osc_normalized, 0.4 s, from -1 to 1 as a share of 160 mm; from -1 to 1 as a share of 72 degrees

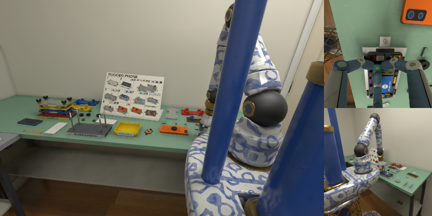R 350 76 23, 6 0 -100, 88 -47 5, 18, tips 0 -18 132, 15 8 133, -15 8 133. Base. Camera -400 273 504, 92 6 -40, 9 -100 5

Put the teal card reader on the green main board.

[0.002, -0.002, -0.011, 0.000, 0.000, 0.000, 0.95, 0.000, 0.000, 0.000, 0.009, -0.004, 0.008, 0.000, 0.000, 0.000, 0.000, 0.000, 0.000]
